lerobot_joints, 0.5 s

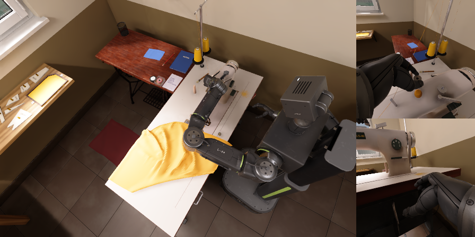R joints -61 -1 16 124 -39 20 100, 251 -253 734, 70 49 -53, 70 -62 36, 64, tips 13 1 105, 17 78 105, 3 77 106, -11 78 102, -23 79 90. L joints 99 18 -89 103 58 -59 113, 522 -128 1036, 1 -65 -76, -100 -4 3, 7, tips 13 -25 105, 13 -52 106, 6 -38 54, -9 -36 48, -19 -35 44. Torso joints 645. Base. Camera 152 500 1945, 37 -30 -88, -78 -61 -12
{"right_j1.pos": -60.6, "right_j2.pos": -1.5, "right_j3.pos": 16.2, "right_j4.pos": 124.4, "right_j5.pos": -39.1, "right_j6.pos": 20.2, "right_j7.pos": 100.4, "right_grip.pos": 79, "right_thumb_x.pos": 12.8, "right_thumb_y.pos": 0.9, "right_thumb_z.pos": 104.8, "right_index_x.pos": 17.4, "right_index_y.pos": 77.5, "right_index_z.pos": 105.4, "right_middle_x.pos": 2.9, "right_middle_y.pos": 77.4, "right_middle_z.pos": 105.6, "right_ring_x.pos": -10.7, "right_ring_y.pos": 78.2, "right_ring_z.pos": 102.4, "right_little_x.pos": -23.2, "right_little_y.pos": 78.9, "right_little_z.pos": 90.3, "left_j1.pos": 98.8, "left_j2.pos": 18.1, "left_j3.pos": -88.9, "left_j4.pos": 102.7, "left_j5.pos": 58.0, "left_j6.pos": -58.6, "left_j7.pos": 113.2, "left_grip.pos": 9, "left_thumb_x.pos": 13.1, "left_thumb_y.pos": -25.1, "left_thumb_z.pos": 104.6, "left_index_x.pos": 12.8, "left_index_y.pos": -52.3, "left_index_z.pos": 105.5, "left_middle_x.pos": 5.5, "left_middle_y.pos": -37.7, "left_middle_z.pos": 53.6, "left_ring_x.pos": -8.7, "left_ring_y.pos": -36.1, "left_ring_z.pos": 47.9, "left_little_x.pos": -18.6, "left_little_y.pos": -34.9, "left_little_z.pos": 43.6, "t1.pos": 645.4, "forward.pos": 0.0, "left.pos": 0.0, "turn_left.pos": 0.0}

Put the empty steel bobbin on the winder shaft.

{"right_j1.pos": -60.6, "right_j2.pos": -1.4, "right_j3.pos": 16.2, "right_j4.pos": 124.4, "right_j5.pos": -39.1, "right_j6.pos": 20.2, "right_j7.pos": 100.4, "right_grip.pos": 79, "right_thumb_x.pos": 12.6, "right_thumb_y.pos": 1.3, "right_thumb_z.pos": 104.8, "right_index_x.pos": 17.4, "right_index_y.pos": 77.1, "right_index_z.pos": 105.4, "right_middle_x.pos": 2.9, "right_middle_y.pos": 77.1, "right_middle_z.pos": 105.6, "right_ring_x.pos": -10.6, "right_ring_y.pos": 77.7, "right_ring_z.pos": 102.4, "right_little_x.pos": -23.0, "right_little_y.pos": 78.6, "right_little_z.pos": 90.3, "left_j1.pos": 97.5, "left_j2.pos": 10.4, "left_j3.pos": -90.0, "left_j4.pos": 105.9, "left_j5.pos": 47.1, "left_j6.pos": -67.3, "left_j7.pos": 129.2, "left_grip.pos": 0, "left_thumb_x.pos": 13.3, "left_thumb_y.pos": -29.7, "left_thumb_z.pos": 103.3, "left_index_x.pos": 13.8, "left_index_y.pos": -47.6, "left_index_z.pos": 104.5, "left_middle_x.pos": 5.5, "left_middle_y.pos": -36.7, "left_middle_z.pos": 56.1, "left_ring_x.pos": -8.7, "left_ring_y.pos": -35.0, "left_ring_z.pos": 49.5, "left_little_x.pos": -17.6, "left_little_y.pos": -34.0, "left_little_z.pos": 45.1, "t1.pos": 645.3, "forward.pos": 0.0, "left.pos": -0.1, "turn_left.pos": 0.0}
